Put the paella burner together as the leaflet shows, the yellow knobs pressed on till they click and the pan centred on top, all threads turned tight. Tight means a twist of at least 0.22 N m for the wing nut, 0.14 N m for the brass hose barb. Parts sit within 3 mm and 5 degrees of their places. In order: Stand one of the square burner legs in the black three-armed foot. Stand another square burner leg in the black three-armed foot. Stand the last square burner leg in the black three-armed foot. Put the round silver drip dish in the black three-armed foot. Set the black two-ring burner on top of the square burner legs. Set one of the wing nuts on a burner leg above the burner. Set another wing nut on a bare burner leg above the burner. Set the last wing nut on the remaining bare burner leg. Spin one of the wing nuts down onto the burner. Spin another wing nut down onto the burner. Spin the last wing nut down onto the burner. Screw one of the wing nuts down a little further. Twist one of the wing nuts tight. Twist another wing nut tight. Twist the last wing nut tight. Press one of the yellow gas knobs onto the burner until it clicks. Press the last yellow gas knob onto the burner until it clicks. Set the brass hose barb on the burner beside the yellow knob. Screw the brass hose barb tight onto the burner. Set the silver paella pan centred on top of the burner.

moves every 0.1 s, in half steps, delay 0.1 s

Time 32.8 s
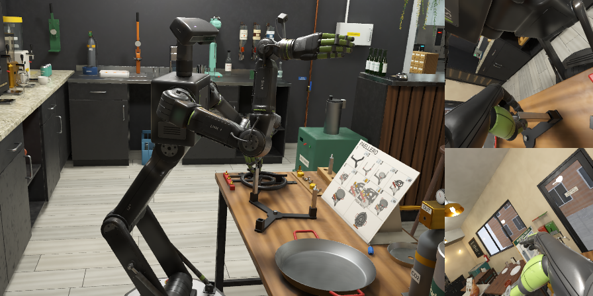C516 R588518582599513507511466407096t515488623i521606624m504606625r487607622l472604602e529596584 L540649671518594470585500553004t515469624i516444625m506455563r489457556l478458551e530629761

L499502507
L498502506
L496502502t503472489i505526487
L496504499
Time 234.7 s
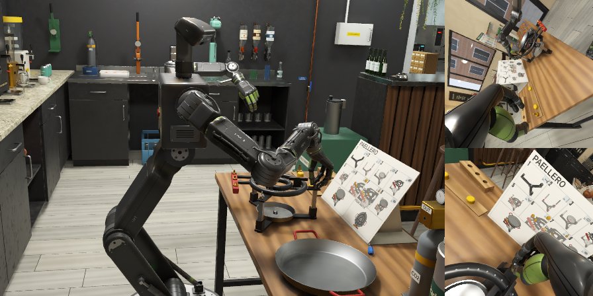C516 R595648645483599500594516531002t514537624i521549624m504560625r488557622l472554609e540614574 L541609787542591505468510594026t516474625i524433625m506433625r490460566l479461560e443568796

R503498500493540499500i498489494e514498523
R504498498493548499500t506532484r500493497
R505498497490552499500i499492496m501490495
R505500497490550499500
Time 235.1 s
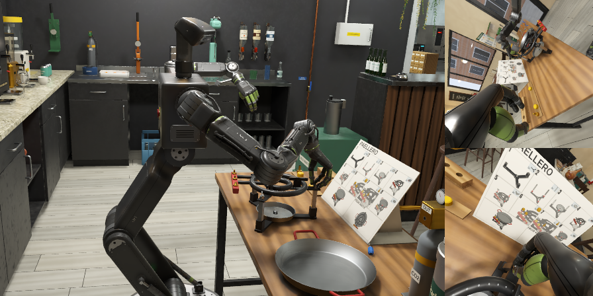C516 R596648645483599500599517502003t510535624i518546622m504560625r487561623l472554609e542614578 L541609788542591505467510594026t516474625i524433625m506433625r490460566l479461560e443568796

R504500495493540499500t511535484i502496499
R504498495494530500500t514536483i501500500m500491496r501487495
Ri501501500m500489495r502486494
Ri500502500
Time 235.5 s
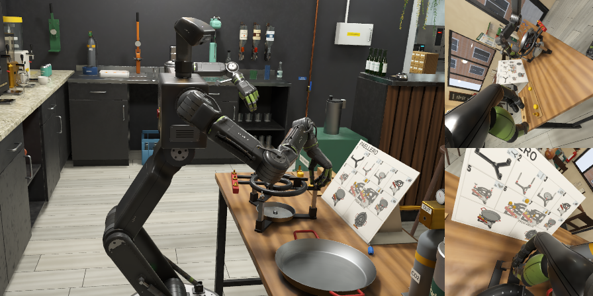C516 R596648645483599499596517477003t509534624i520543621m505562625r486563623l472554609e545615584 L540608787542591505468510594026t516474625i524433625m506433625r490460566l479461560e443568796

Rt514536483i500502501r502488495
Rt514536483
R503498500t515535483i499493496m500489495r502490496
hold
Rt510524491i501496498m500492497r502493498
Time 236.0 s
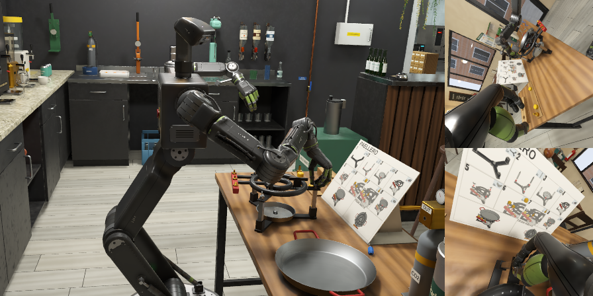C516 R596648645483599499596516476004t510534624i518545621m505562625r486562623l472554609e545615585 L540609787542591505468510594026t516474625i524433625m506433625r490460566l479461560e443568796

Rt502506499i502500500m500498500r500498500
R503498500t500499500i501503501m500502500r500502500l500502500
Rt500497500i500506502m500504500r500503499l500504500
Rt502495499i500511502m500507500r500507499l500508500
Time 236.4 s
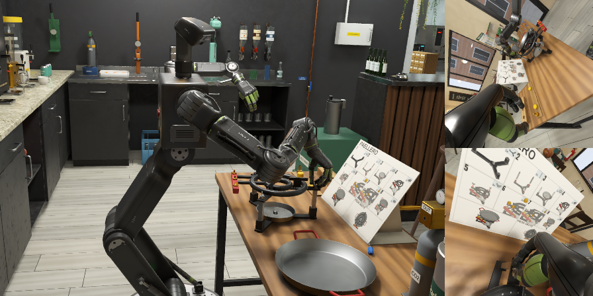C516 R597648645483599499596516476010t508530625i520547622m505563625r486564623l472556609e545615585 L541609788542591505468510594026t516474625i524433625m506433625r490460566l479461560e443568796

Rt505493499i501516502m500508500r501508499l500511500
Rt507494499i501515502m499502500r501503500l500508500
Rt507496500i501511502l500508500
R498492499t506499500i500506501r501498500
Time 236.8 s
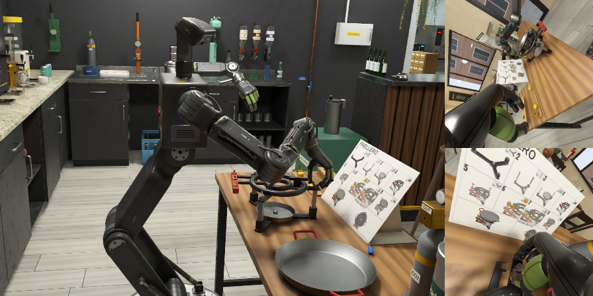C516 R597648645483599499596516476028t513523624i521563624m504569625r487570622l472566609e545615585 L541609788542591505467510594026t516474625i524433625m506433625r490460566l479461560e443568796

R500474497t501502501i500503501
R501460493
R495456485t498503500
R491464479
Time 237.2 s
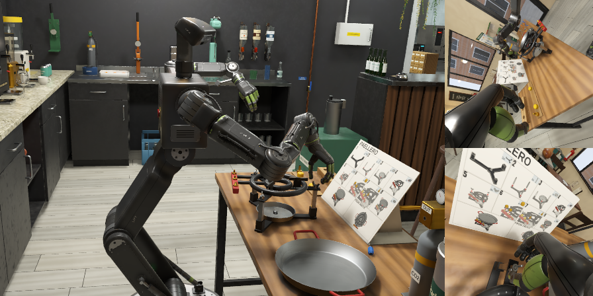C516 R597643644483599499596516476028t516524625i521567625m504568625r488569622l472570609e546613585 L541609788542591505468510594026t516474625i524433625m506433625r490460566l479461560e443568796

R492478485
hold
hold
R500478500
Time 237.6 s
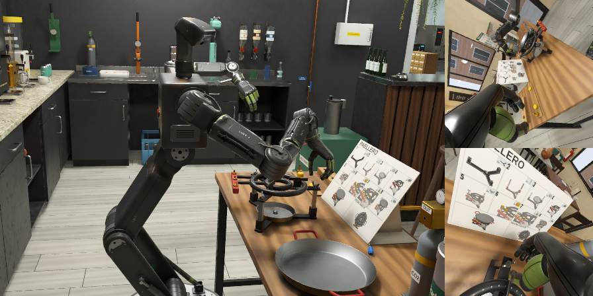C516 R596639642483599499596516476027t515526624i521567625m504568625r488569622l472570609e546612583 L541609787542591505468510594026t516474625i524433625m506433625r490460566l479461560e443568796

R498458499
R498450499e515464497
R497456497e515458492
R498472496e510472495
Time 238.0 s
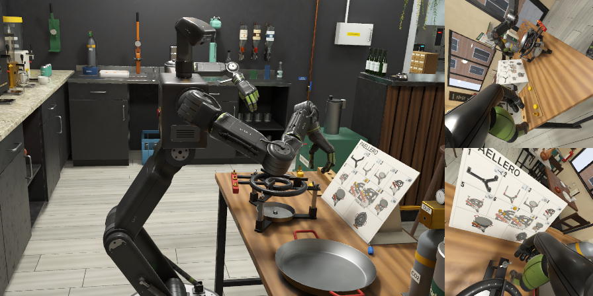C516 R596630642483599499596516476027t515526624i521567625m504568625r488569622l472570609e549605583 L541609788542591505468510594026t516474625i524433625m506433625r490460566l479461560e443567796

R498490496
hold
hold
B500499500
B496491499
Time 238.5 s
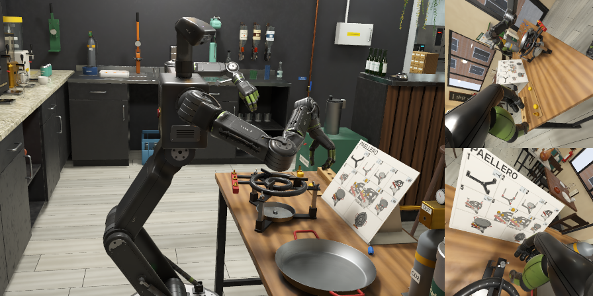C516 R596629642483599499596516476027t515526624i521567625m504568625r488569622l472570609e549604583 L541609787542591505468510594026t516474625i524433625m506433625r490460566l479461560e443567796

B489478499
B483465498
B479456497
B478455497
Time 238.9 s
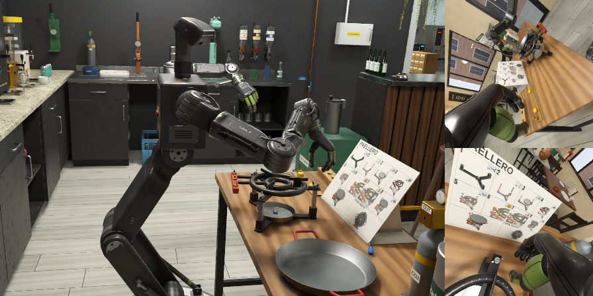C516 R594629634483598499595516475027t515526624i521567625m504568625r488569622l472570609e546604573 L539609780542591504468511594026t516474625i524433625m506433625r490460566l479461560e440567787

B481461498
B487474498
hold
hold
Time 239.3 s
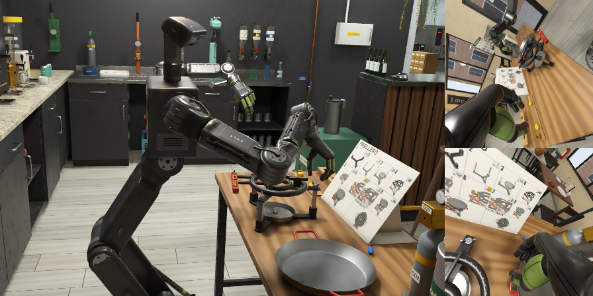C516 R588629611483599500595517475027t515526624i521567625m504568625r488569622l472570609e541604555 L534607757542590505469509595026t516474625i524433625m506433625r490460566l479461560e437568769

hold
hold
hold
hold
